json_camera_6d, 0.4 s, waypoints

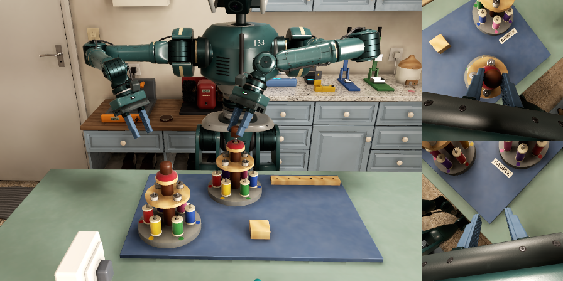R -215 -28 1152, 39 92 11, -60 34 -72, 43. L 72 -31 1074, -39 92 8, -62 -32 72, 30. Base. Camera 643, -1 -91 -42
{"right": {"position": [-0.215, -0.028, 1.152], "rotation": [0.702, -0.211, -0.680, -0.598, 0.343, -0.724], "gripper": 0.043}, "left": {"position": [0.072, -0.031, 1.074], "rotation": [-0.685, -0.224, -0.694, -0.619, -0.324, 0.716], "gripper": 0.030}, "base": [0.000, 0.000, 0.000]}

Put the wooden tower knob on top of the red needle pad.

{"right": {"position": [-0.215, -0.028, 1.151], "rotation": [0.702, -0.211, -0.680, -0.598, 0.343, -0.724], "gripper": 0.043}, "left": {"position": [0.073, -0.027, 1.076], "rotation": [-0.683, -0.221, -0.696, -0.620, -0.328, 0.713], "gripper": 0.000}, "base": [0.000, 0.000, 0.000]}
